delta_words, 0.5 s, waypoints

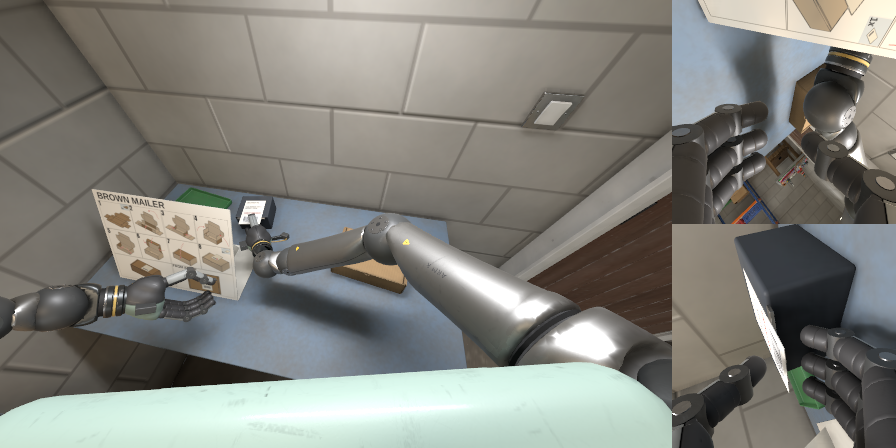R -294 628 489, -45 31 84, 0 94 -34, 26, tips 0 -23 145, 23 21 146, 0 21 147, -23 21 146. L -315 534 209, 73 58 36, 23 -70 67, 26, tips 0 23 145, 23 -21 147, 0 -21 147, -23 -21 147. Base. Head -3 52. Camera 706, 0 79 61, 100 0 0

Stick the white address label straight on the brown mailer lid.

R left 10 down 1 away 6 tipaway 0 close 2t500500500i500499500m500498499r500500500 L right 0 open 1t500500500i500500500m500500500r500500500 B500500500 E499499
